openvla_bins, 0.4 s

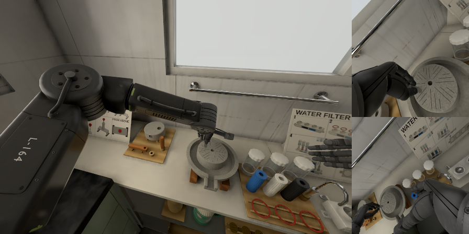R 356 73 288, -84 12 53, 53 38 76, 81, tips 13 -10 103, 18 89 104, 3 90 105, -11 90 102, -24 88 86. L 131 99 492, 0 82 57, -43 52 -74, 4, tips 13 -31 104, 18 -46 105, 3 -48 106, -10 -41 102, -23 -43 92. Base. Camera 546, 0 -82 -58

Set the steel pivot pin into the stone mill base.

128 128 128 128 128 128 255 128 128 128 128 128 128 128 128 128 128 128 128 128 128 128 143 131 126 128 128 128 0 128 128 128 128 128 128 128 128 128 128 128 128 128 128 128 128 128 128
